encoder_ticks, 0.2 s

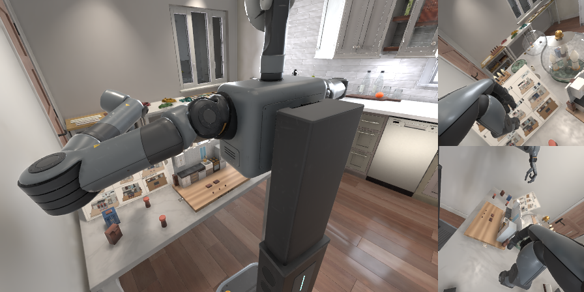R joints 23 84 -23 109 118 -69 -61, 489 -310 1125, 1 1 -100, 13 99 1, 30, tips 16 15 124, 26 78 125, 6 44 75, -13 41 67. L joints -28 78 29 137 63 -66 36, 458 379 1204, 1 1 -100, -100 0 -1, 18, tips 17 -30 123, 25 -64 125, 6 -64 124, -13 -40 67. Torso joints 830. Base. Camera -347 388 1524, 79 -42 -45, -49 -87 -5
2308,3007,1783,3289,3385,1260,1355,30,16,15,124,26,78,125,6,44,75,-13,41,67,1727,2939,2375,3610,2770,1296,2462,18,17,-30,123,25,-64,125,6,-64,124,-13,-40,67,830,0,0,2048

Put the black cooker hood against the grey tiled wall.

2327,2974,1774,3254,3393,1182,1258,30,16,15,124,26,78,125,6,44,75,-13,41,67,1727,2939,2375,3610,2770,1296,2463,18,17,-30,123,25,-65,124,6,-64,124,-13,-40,66,830,0,0,2048
